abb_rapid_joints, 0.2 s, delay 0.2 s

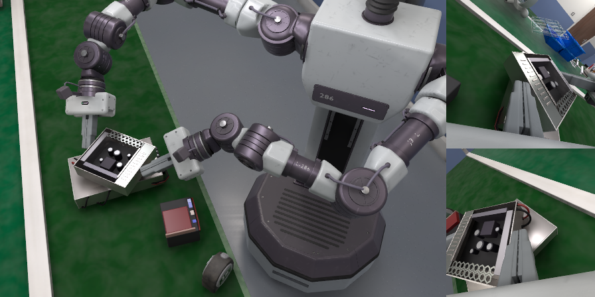R joints 56 103 -65 101 -27 21 -85, 491 -531 78, 75 31 -58, 25 -95 -19, 0. L joints 68 -17 -80 85 -21 -54 -73, 494 -384 75, 58 -73 -38, -61 -69 40, 0. Torso joints 500. Camera 919 17 822, -59 -27 -76, -42 91 0
T_ROB_R: MoveAbsJ [56.1,102.5,-64.7,100.7,-26.8,21.2,-85.5], vmax, fine, tool0;
T_ROB_R: g_MoveTo 0.0;
T_ROB_L: MoveAbsJ [68.0,-16.8,-80.2,84.8,-21.2,-53.9,-73.2], vmax, fine, tool0;
T_ROB_L: g_MoveTo 0.0;
Set_torso [499.9];

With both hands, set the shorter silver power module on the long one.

T_ROB_R: MoveAbsJ [55.5,102.0,-66.9,101.0,-23.9,21.1,-85.7], vmax, fine, tool0;
T_ROB_L: MoveAbsJ [67.8,-16.8,-82.7,83.9,-17.9,-52.6,-73.9], vmax, fine, tool0;
T_ROB_L: g_MoveTo 0.4;
